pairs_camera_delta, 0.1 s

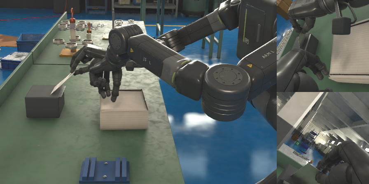R -214 -74 1242, -78 59 20, -63 -71 -31, 0, tips 15 39 124, 23 51 125, 6 50 125, -10 40 63, -21 39 57. L -87 9 1109, -3 93 37, 59 31 -74, 24, tips 15 -25 124, 23 -65 125, 6 -63 126, -10 -40 66, -21 -39 59. Base. Camera 548, 3 -93 -37

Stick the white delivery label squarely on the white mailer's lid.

R: position x=+39 y=-7 z=-14 rotation rx=-0.2 ry=-1.0 rz=+0.4 thumb thumb_x=+1 thumb_y=+12 thumb_z=-4 index index_x=-1 index_y=-5 index_z=-2 middle middle_x=+0 middle_y=-6 middle_z=-2 ring ring_x=+0 ring_y=+0 ring_z=-2 little little_x=+0 little_y=+1 little_z=-2 | L: position x=+0 y=+0 z=+0 grip=-8 thumb thumb_x=+0 thumb_y=-4 thumb_z=+0 index index_x=+0 index_y=+4 index_z=+0 middle middle_x=+0 middle_y=+6 middle_z=-1 ring ring_x=+0 ring_y=+0 ring_z=+0 little little_x=+0 little_y=+0 little_z=+0 | base forward=+0 left=+0 turn_left=+0.0
